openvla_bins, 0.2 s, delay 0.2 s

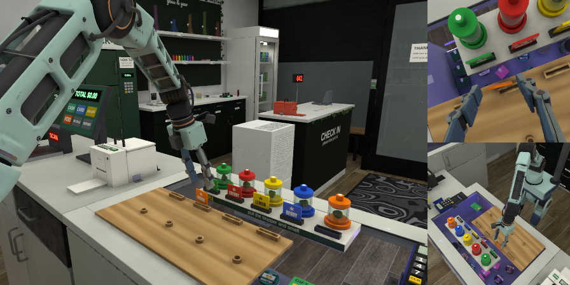R -39 109 875, 23 88 42, 67 17 -72, 65. Base. Camera 420, -1 -97 -25

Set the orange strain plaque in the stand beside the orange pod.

127 137 130 128 128 128 120 128 128 128
